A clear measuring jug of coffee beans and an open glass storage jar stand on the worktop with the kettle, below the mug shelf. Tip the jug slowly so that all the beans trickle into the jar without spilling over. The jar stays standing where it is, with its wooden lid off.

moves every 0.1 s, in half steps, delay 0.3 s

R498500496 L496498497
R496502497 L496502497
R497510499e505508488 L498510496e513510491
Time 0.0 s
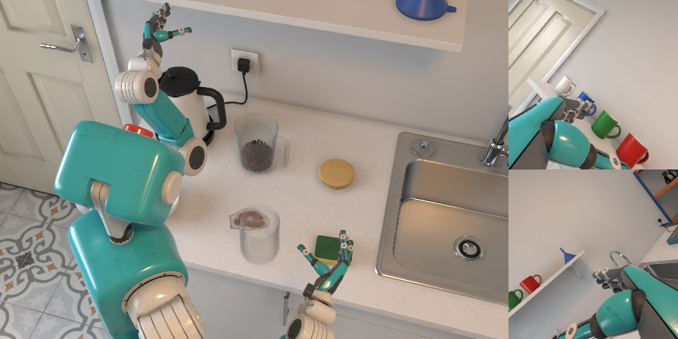C551 R525715382467486594595497533063t510492581i514569582m503570583r492570580l481569568e484759329 L459672479579483558560511421063t510508581i514431582m503430583r492430580l481431568e457731444

R497522499e508518480 L498522496e520518487
R500532496e509528478 L499532498e521528489
R498542496e505534479 L499542498e518538486
R499552498e500538482 L498552496e517548485
R497550499e500538487 L496550497e515546485
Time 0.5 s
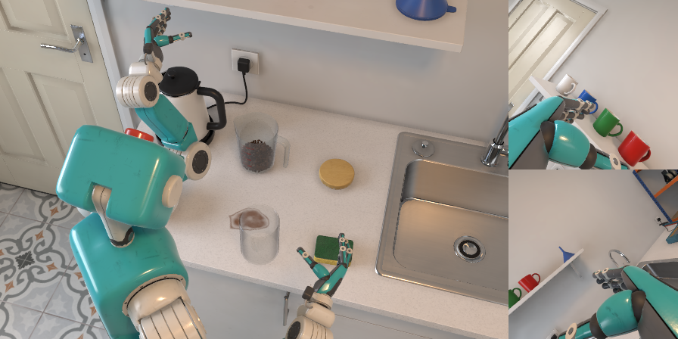C551 R525720382467486594595498533063t510492581i514569582m503570583r492570580l481569568e484763326 L459677479579483558560511421063t510508581i514431582m503430583r492430580l481431568e460735442

R496544497e503538489 L497542499e512540492
R496544497e504538491 L497542499e510540493
R497540499e505538493 L497542499e511540494
R497540499e506538495 L496540497e511538494
R499540498e505538493 L496542497e509540495
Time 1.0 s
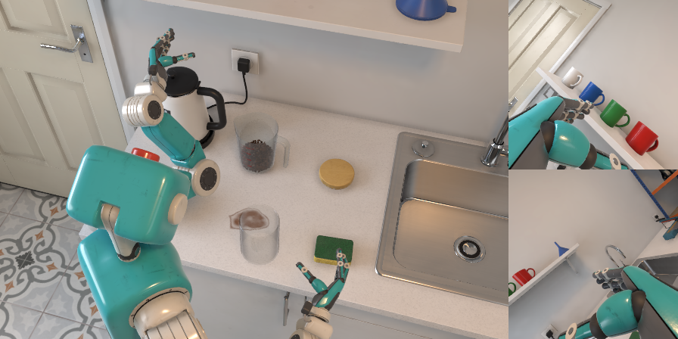C551 R525733382467487594595498533063t510492581i514569582m503570583r492570580l481569568e483773321 L459690479579483558560511421063t510508581i514431582m503430583r492430580l481431568e464746439

R499540498e506538495 L497540499e509538495
R496540497e506538495 L497540499e509538495
R496540497e506538495 L497540499e509538495
R497540499e506538495 L496540497e509540495
R497542499e504538495 L496542497e508540494
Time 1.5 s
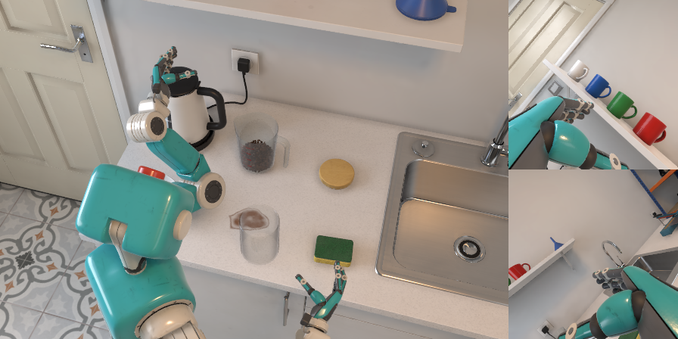C551 R525744382467486594595498533063t510492581i514569582m503570583r492570580l481569568e484783319 L459701479579483558560511421063t510508581i514431582m503430583r492430580l481431568e466756438

R497540499e506538495 L497540499e509538495
R497540499e505538493 L497540499e509538495
R497540499e505536493 L499540498e509538495
R497540499e505536493 L496540497e511536494
R496536497e510534493 L496534497e512530496
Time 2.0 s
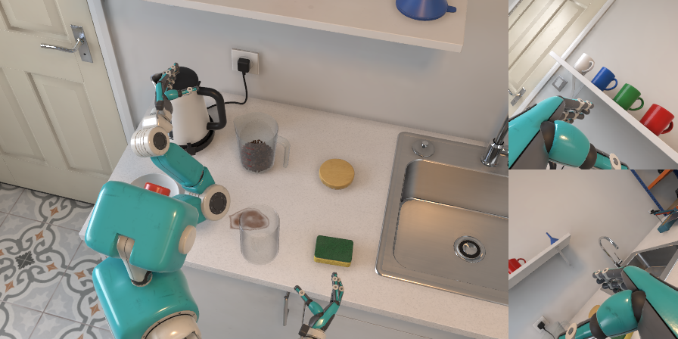C551 R525756382467486594595497533063t510492581i514569582m503570583r492570580l481569568e485794317 L459712479579483558560511421063t510508581i514431582m503430583r492430580l481431568e468766438

R498526496e514532493 L496526497e512522501
R499512498e512516494 L497514499e510510497
R497502499e507502496 L497504499e508502494
hold
hold
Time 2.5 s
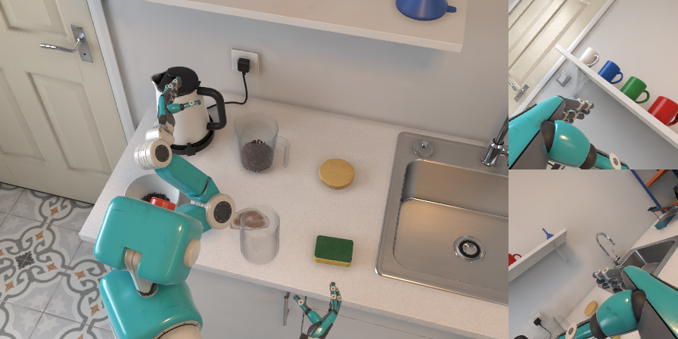C551 R525764381467486594595498533063t510492581i514569582m503570583r492570580l481569568e487802315 L459720479579483558560511421063t510508581i514431582m503430583r492430580l481431568e471772437

hold
hold
L504510507497500508500e488516506
R497500499 L509520513496502518500t500498500i500501500r500501500l500501500e473530518
L515528517495502525500t500499500m500501500e467536519
L519532519495502530500t500498501i500501501r500502500l500501500e465536516
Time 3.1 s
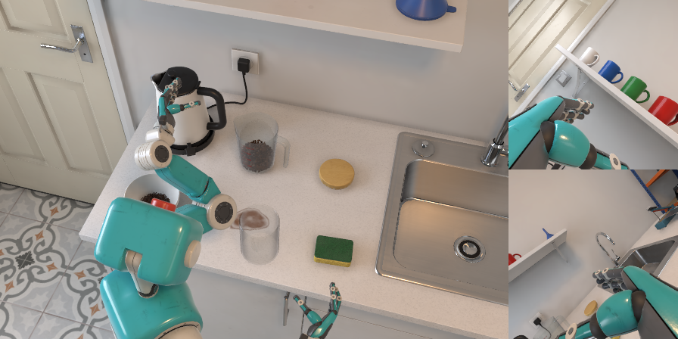C551 R525764381467486594595498533063t510492581i514569582m503570583r492570580l481569568e487801314 L459720479580484558560511421063t510508581i514431582m503430583r492430580l481431568e470773438

L522536520494504532500t500500501m500502500r500501500l500501501e469530509
L522538520493504535500i500501500m500502500r500501500
L522538520492502536500t500499500i500501500r500501500l500502501
L522538520494504537500t500498500i500500499m500502500r500502500l500501501
L522538520494504537500t500493502i500501500
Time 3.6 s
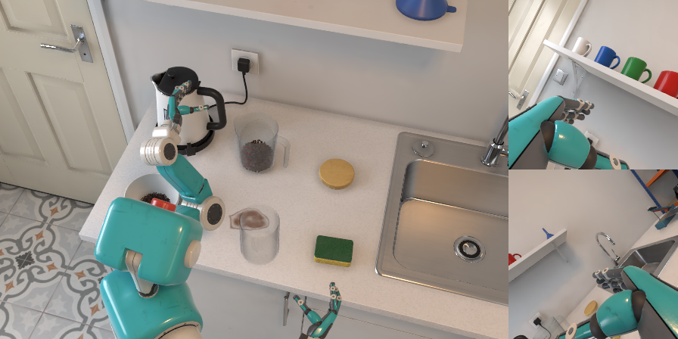C551 R525764382467487594595497533063t510492581i514569582m503570583r492570580l481569568e487801314 L465729485582508557554522419063t510506582i514433583m503432583r492432580l481433568e462781441

L522536520494504537500t500498500i500499499
L521534518496504536500t500492502i500501500m500502500r500501500
L521534518496506536500t500502499i500497499r500502500l500501501
L520534517496506536500t500496500i500499499m500503500
L520536517496504536500t500487500i500503500m500505500l500502501
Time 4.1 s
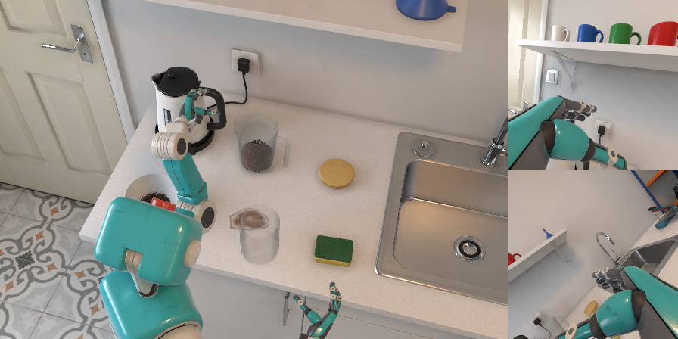C551 R525764382467486594595498533063t510492581i514569582m503570583r492570580l481569568e487801314 L471740490576538553542534416056t510501583i514438584m503434583r492434580l481434569e457784443

L520536517496504536500t500501500i500497499m500501500r500501500
L519534515496506536500t500492500i500501500m500504500r500501500
L519534515497508538500t500508499i500495498m500499500r500501500
L519534515497508538500t500501500i500495499m500502500r500502500l500501500
L517532516496506536500t501489499i500501500m500504500
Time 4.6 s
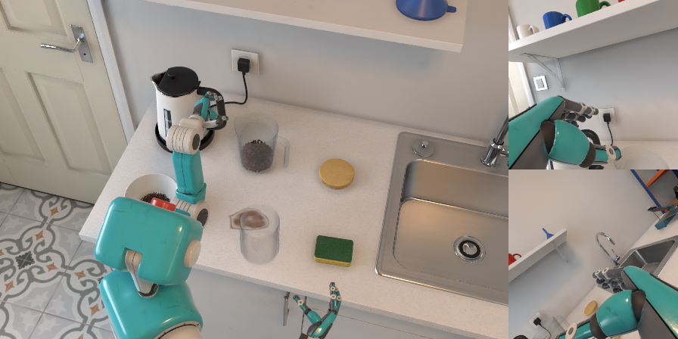C551 R525764382467486594595498533063t510492581i514569582m503570583r492570580l481569568e487801314 L477751495561563548525542413045t510495584i513441585m503438583r492436580l481436570e454786444

L516532514498506535500t500503499i501497498m500499500r500502500l500501500
L518534513498508535500i501497498m500498500
L517534511496508536500t499509499i500495498m500498500r500501500l500499500
L517532511496508536500t500503499i500496498r500501500
L515532512496508536500i500497498m500502500r500502500l500499500
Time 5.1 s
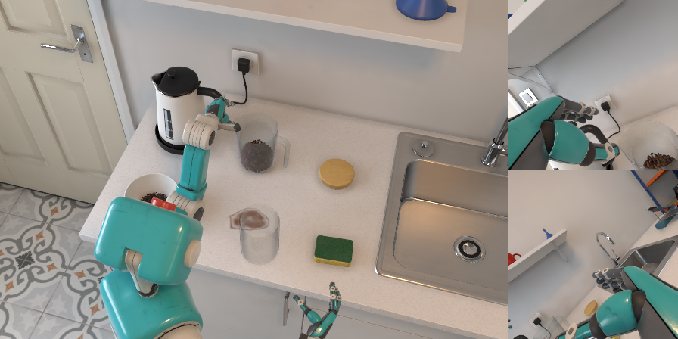C551 R525764382467486594595498533063t510492581i514569582m503570583r492570580l481569568e487801314 L481761500539582542504544410042t510493583i514442585m503440583r492438580l482439571e451785446

L515534512496508536500t500499500i500496498
L515534512498508535500t500490500i500498499m500503500r500502500l500501500
L514534511498508535500t500499500i500496498m500501500
L515534508496508536500t500499500i500497498m500501500l500501501
L515532508495510534500t500503500i500497498r500501500
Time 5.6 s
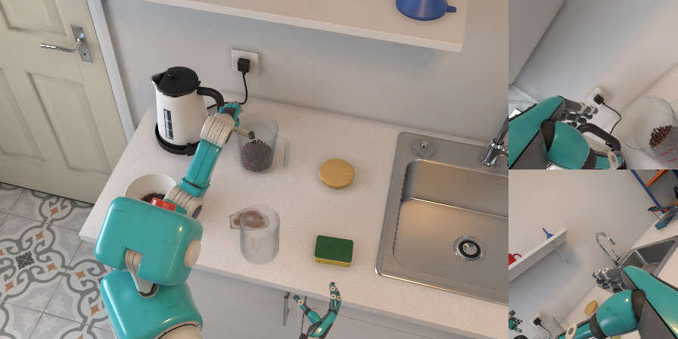C551 R525764382467486594595498533063t510492581i514569582m503570583r492570580l481569568e487801314 L486770504512592537484538409048t510498582i514440584m503440583r492440580l482439571e451782448

L514532509495510534500t500501500i500503498m500501500r500502500l500502501
L512530510494508532500t501490500i500498500m500503500r500501500
L511528508495508530500t500499500i500495498m500502500r500502500l500501500
L509526504496508527500i500498499
L508524503497506524500t500500499i500504500m500501500l500501500
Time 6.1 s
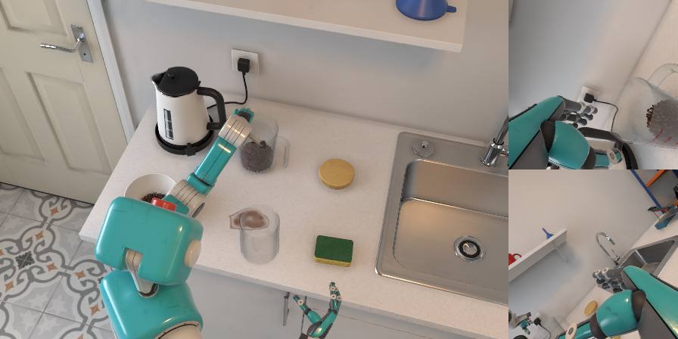C551 R525764382467486594595498533063t510492581i514569582m503570583r492570580l481569568e487801314 L489780507484593533465526410044t510495582i513441584m503442583r492442580l482441572e454778449

L506520503497506520500t501488498i500502500m500504499
L505516502498506517500t500499500i501495498m500502500r500502500l500501500
L503514501497504515500t500503500i501501498l500501500
L502510499497504513500
L499504498i500504498
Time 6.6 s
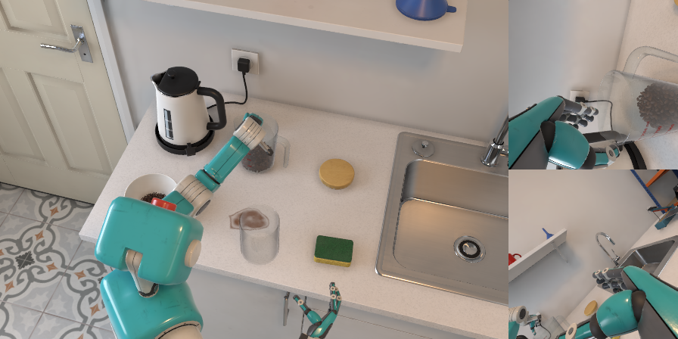C551 R525764382467486594595498533063t510492581i514569582m503570583r492570580l481569568e487801314 L492786509466589531455514412033t511487581i513443585m503446582r492444580l482443572e458774448

Lt500496500i500494500m500501500
Lt500501500i500501500m500499500
Lm500499500
Li500505499
hold
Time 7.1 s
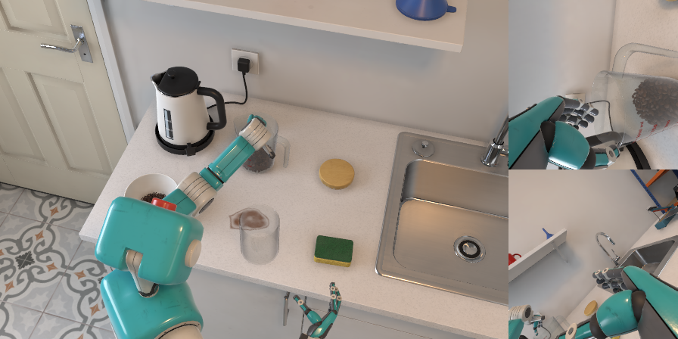C551 R525764382467486594595498533063t510492581i514569582m503570583r492570580l481569568e487801314 L493788509460586531452509413037t510491582i514441584m503446583r492445580l482444572e459772448

L495500496
L495498494
hold
L495498496
hold
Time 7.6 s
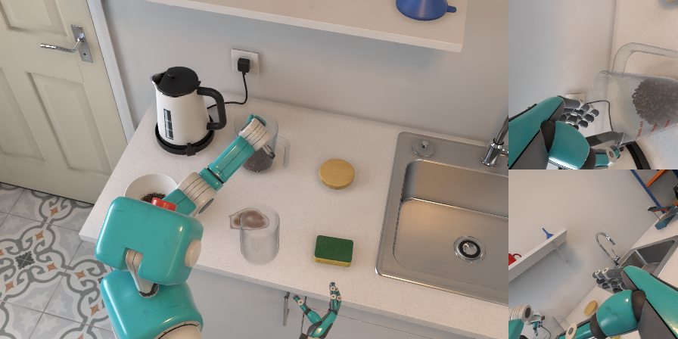C551 R525764382467486594595498533063t510492581i514569582m503570583r492570580l481569568e487801314 L492788509460586531452509413038t510493582i514446583m503445583r492445580l482444572e459773448

hold
L505508493500496500500
L513520491
L510532493500496500500
L502538495t500499500i500501500m500502500r500503500l500504500
L495536496t500490500i500505500
L495532496t500494500m500505500r500504500
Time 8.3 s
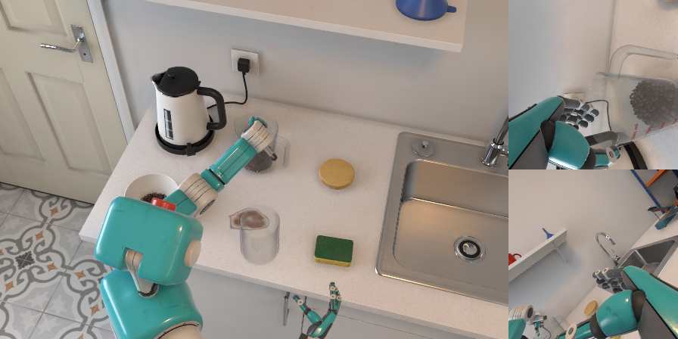C551 R525764382467486594595498533063t510492581i514569582m503570583r492570580l481569568e487801314 L494791508459586530454509412038t510493582i514446583m503445583r492445580l482444572e461773447

L496528497t500495500i500505500m500505500r500505500l500504500
L496522497t500497500i500505500m500505500r500505500l500504500
L497510495t500499500i500501500m500501500l500504500
Lt501488497i500506498m500503499
L495498496t500499500i500501500m500502500
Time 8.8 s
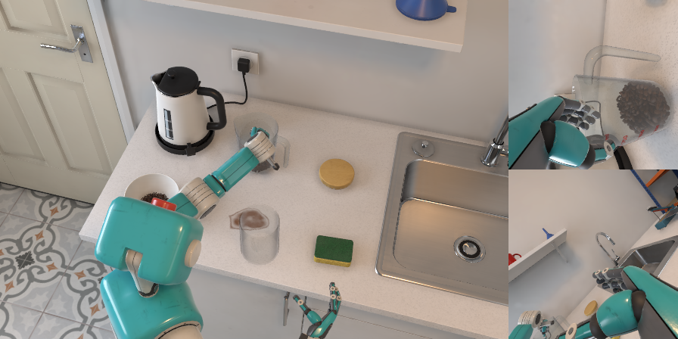C551 R525764382467486594595498533063t510492581i514569582m503570583r492570580l481569568e487801314 L495800508459586530455509411026t510486582i514451583m503450583r492451580l482449572e460775446

Lt500493498i500505499m500503499r500505500l500505500
Lt501486495i500509498m500505499
Lt503474487i499516494m500508497r500505500l500505500
Lt503475487i499514495m500508498
Lt502482490i500512495m500507498r500504500l500504500
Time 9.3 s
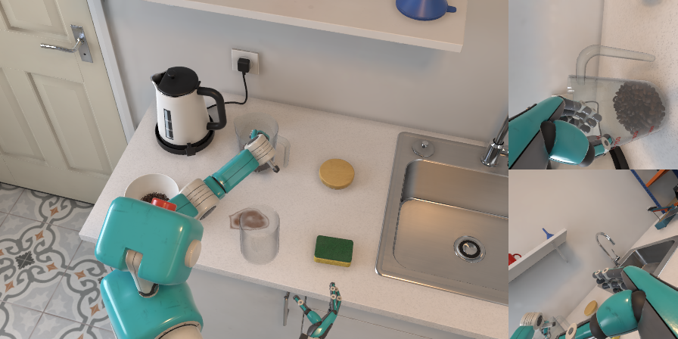C551 R525764382467486594595498533063t510492581i514569582m503570583r492570580l481569568e487801314 L495801508459586530455509411015t510480581i514457582m503454582r492455580l482454572e460775446

Lt500492497i500511496m500503500r500504500l500504500
Lr500504500
Lt499487493i496511495m500503499
Lt500488494i499509496m500502499r500501500
Lt501486493i501510496m500503499r500503499
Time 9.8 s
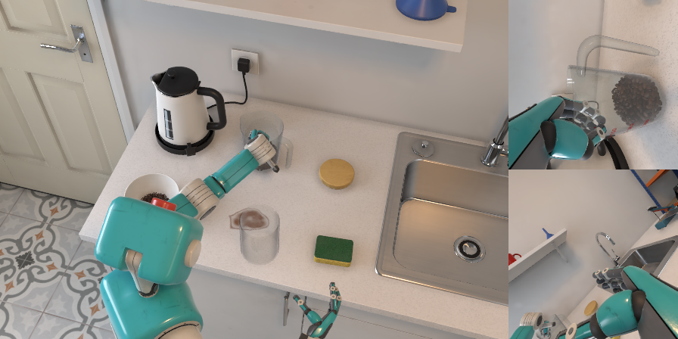C551 R525764382467486594595498533063t510492581i514569582m503570583r492570580l481569568e487801314 L495801508459586530455509411000t512471579i515463581m503461581r492461580l482460572e460775446

hold
hold
L495496496m500503499
hold
hold
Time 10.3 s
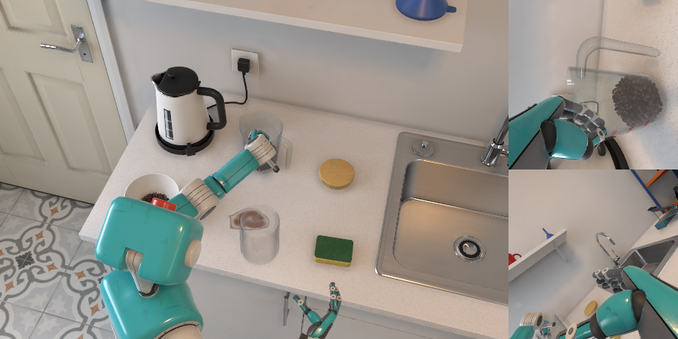C551 R525764382467486594595498533063t510492581i514569582m503570583r492570580l481569568e487801314 L495801508459586530455509411000t511472580i516464581m503463581r492463580l482461572e460775446

hold
L492490497500506500500
L488482499500512500500
L484484499500518500500t499485493i497511496m501503499r500503499
L479488499500524500500
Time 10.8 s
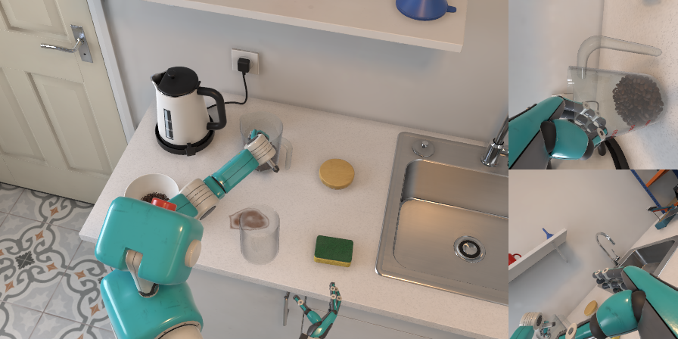C551 R525764382467486594595498533063t510492581i514569582m503570583r492570580l481569568e487801314 L494801508459586530455509411000t512472580i516464581m502463581r492463580l482461572e460776446

L476492501500530500500t500482490i497511495m500504498l500502499
L475494504502534499500t501479487i498513493m500505497r501504498
L476496506502534499500t502476485i498514492m500506497r501505498
L476496506500534500500l500501500
L479496507500534500500
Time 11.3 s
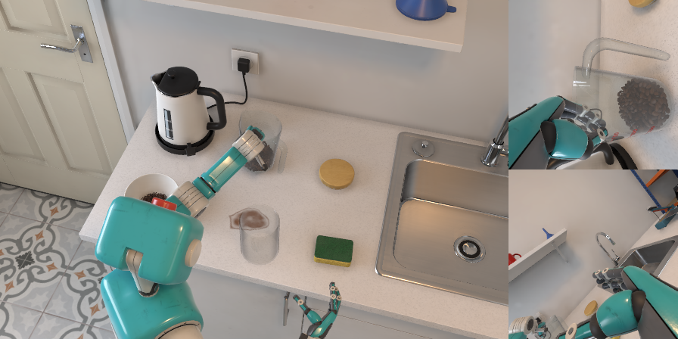C551 R525764382467487594595498533063t510492581i514569582m503570583r492570580l481569568e487801314 L490798509466586537437508423000t511472580i514465582m503463581r491463581l482461572e450782448

L481496507502532499500
L481496507502530499500
L483496506502528499500
L483496506502526499500
L485496506500524500500
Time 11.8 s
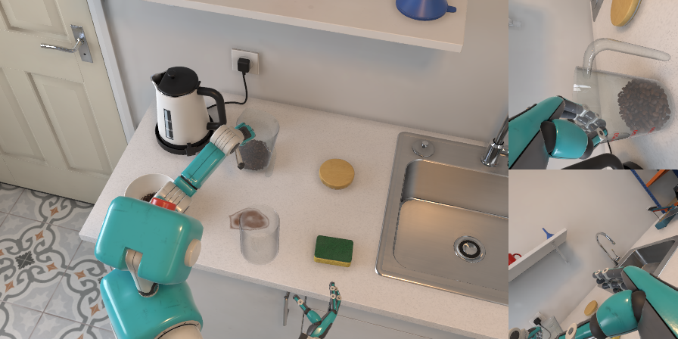C551 R525764382467487594595498533063t510492581i514569582m503570583r492570580l481569568e487801314 L485798512479586546416509446000t511472580i515465582m503464581r492463581l483460572e441784451

L488496506500522500500
L489496506502522499500
L491498505501520497500
L490498503499518498500
L492498502500516500500
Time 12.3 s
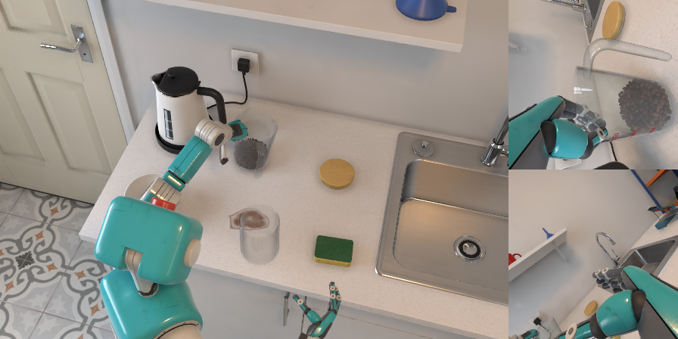C551 R525764382467487594595498533063t510492581i514569582m503570583r492570580l481569568e487801314 L482798515490586550406508467000t511472580i515465582m503464581r492463581l483460572e437782453

L492500502502514499500
L494502501502512499500
L494504501500510500500
L496508500500506500500
L498510496500504500500t501477485i498514492m500506496l499501500
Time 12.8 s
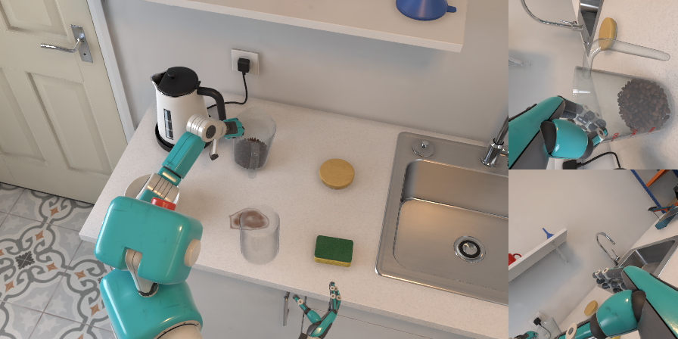C551 R525764382467487594595498533063t510492581i514569582m503570583r492570580l481569568e487801314 L480799517498586551402509482000t511472580i515465582m503464581r492463581l483460572e436780454

L500508496l499502499
hold
hold
L498498496
hold
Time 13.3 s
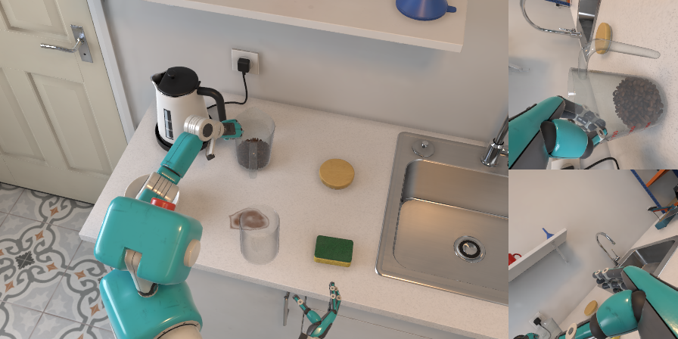C551 R525764382467487594595498533063t510492581i514569582m503570583r492570580l481569568e487801314 L480801518501586551401509486000t511472580i514464582m503464580r492464580l482462572e436779454

Lt501479487i499514493
Lt500489495i499507497m500503499r500502499
Lt500501500i500499500m500499500r500499500
Lt500502500i500498500m500498500r500497500l500498500
Lt500504500i501496500m500496500r500495500l500495500
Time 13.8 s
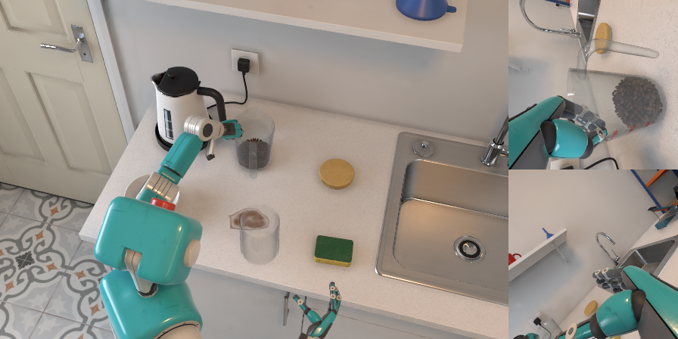C551 R525764382467487594595498533063t510492581i514569582m503570583r492570580l481569568e487801315 L480801518500586551401509486000t511472580i514464582m503464580r492464580l482462571e436779454

Lt499510501i501491500m500491501r500492500l499492501
Lt499511501i500489500r500492500l500491501
Li500490500m500494501r500493500l500493500
Li500496501m500497501
Li500500501
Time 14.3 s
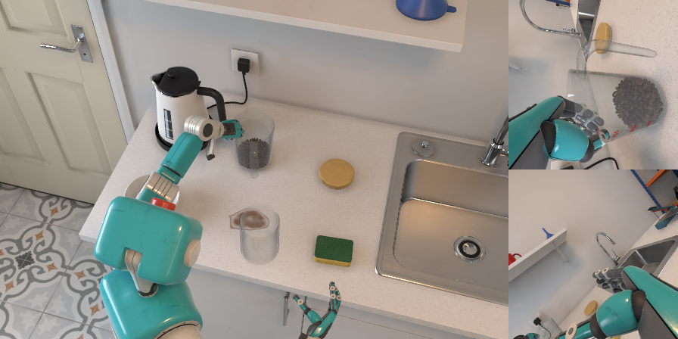C551 R525764382467487594595498533063t510492581i514569582m503570583r492570580l481569568e487801314 L480801518500586551401509486012t511479581i514457582m503457581r492457580l481456572e436779454

Lt500502501i500500501m500498501r500498500l500498500
L500494496t500506501i500496500m500494501r500495500l501496500
L500488496t500502500i500498499m500497500r500497500l500497500
L500474496t500507500i500494500m500493500r500493500l500494500
L500458496t500502500i500498500m500497500r500497500
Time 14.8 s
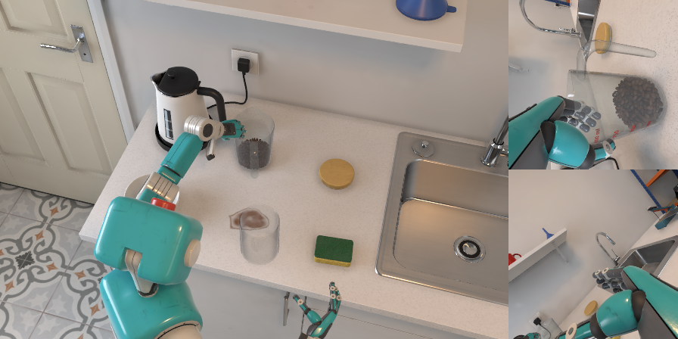C551 R525764382467487594595498533063t510492581i514569582m503570583r492570580l481569568e487801314 L480801518500586551401509486027t510487582i514450583m502451583r492450580l482449572e436779454

L498450496t500508500i500492500m500492500r500492500l500492499
L498450496t500504500i500498500m500497500r500498500l500497500
L498460496t500509500i500492500m500492500r500492500l500494499
L498472496
L500484496
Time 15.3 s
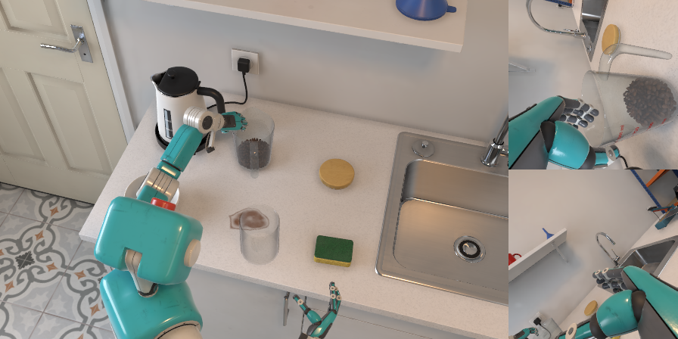C551 R525764382467487594595498533063t510492581i514569582m503570583r492570580l481569568e487801314 L480791518500586551401509486043t510495582i514443583m502442583r492442580l482440571e437775456

L500492496
Ll500499500
hold
hold
hold
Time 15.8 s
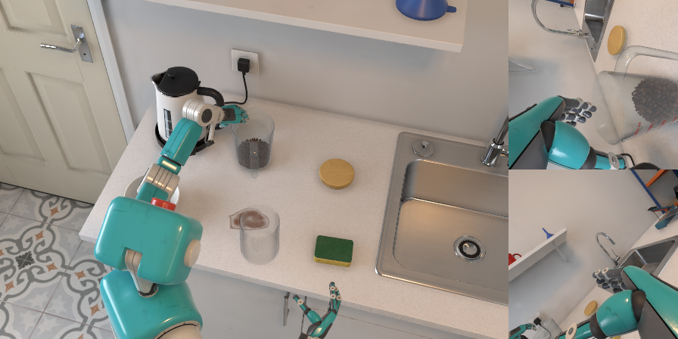C551 R525764382467487594595498533063t510492581i514569582m503570583r492570580l481569568e487801314 L481787518500586551401509486055t510502582i514437583m502437583r492436580l482437570e437774456

hold
L500500496
L502500495
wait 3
Lt504497501i500497499
Lt523484499i501491498m500493500r500497500
Lt537466490i502478490m500479497r499490497l498495498
Lt533451477i503474484m500472492r498479492l495490494
Lt509447469i503480486m501472486r497474487l493487490
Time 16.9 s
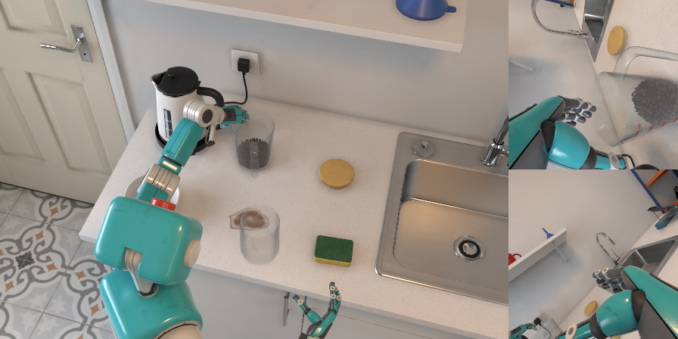C551 R525764382467487594595498533063t510492581i514569582m503570583r492570580l481569568e487801314 L481787518500586551401509486054t512500583i514436583m502437583r492436580l482437570e438774456

Lt492460475m501482487r498479487l494488490
Lt491480486i501496496m500493494r499491493l496491491
Lt497494494i500501500m500500499
Lt499499500i499513507m500509506r500504503l499497497
Lt500501501i498528508m500524510r501515508l500504502
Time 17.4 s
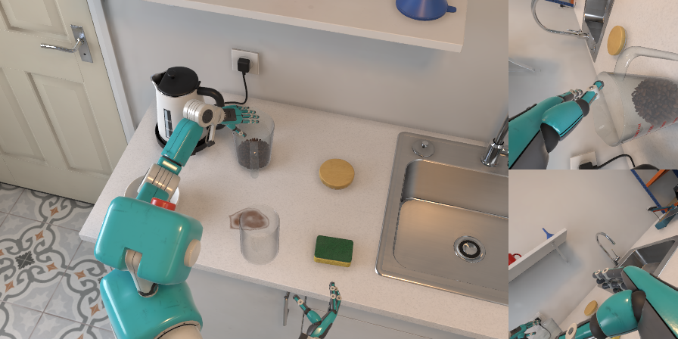C551 R525764382467487594595498533063t510492581i514569582m503570583r492570580l481569568e487801314 L481787518500586551401509486023t544437552i518407566m503401570r489407567l475424562e437774456

Lt500502503i498534502m500534505r502530507l503518507
Li499526496m500531499r502532502l504529503
Lm500520494r501524496l504527497
Lt500501501l502516495
Lr500506497
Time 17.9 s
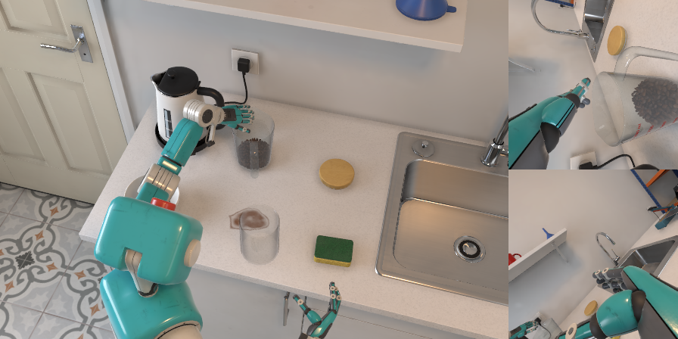C551 R525764382467487594595498533063t510492581i514569582m503570583r492570580l481569568e487801314 L481787518500586551401509486000t542435551i516439573m503431578r490430575l476433565e437774456

hold
L500496491503496501500
L503494485509492504500
L507492478517488507500
L511490474522486509500
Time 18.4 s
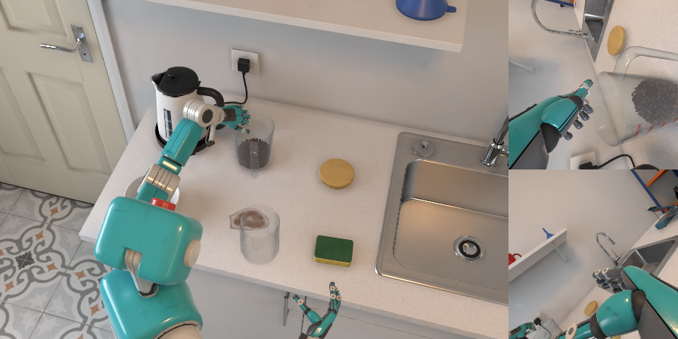C551 R525764382467487594595498533063t510492581i514569582m503570583r492570580l481569568e487801314 L481787518500586551401509486000t542437553i516447569m503444573r491448570l479455561e437774456

L514490470529486508500
L515492468531486509500
L515492468534490509500
L515494468536494508500
L512496467537498506500
